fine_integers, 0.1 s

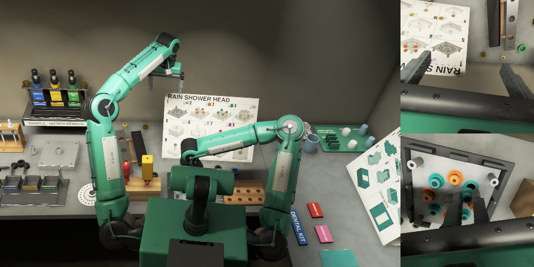R 385 40 67, 0 -1 -100, -50 87 -1, 16. L 643 165 350, 0 0 -100, 0 100 0, 110. Base. Camera -611 53 1306, 73 -3 -69, 5 -99 9
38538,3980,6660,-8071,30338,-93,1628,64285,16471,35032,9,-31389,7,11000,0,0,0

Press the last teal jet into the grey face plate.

38675,4730,6120,-8142,30349,9,0,64283,16421,35057,7,-31388,-11,11000,-1,1,3
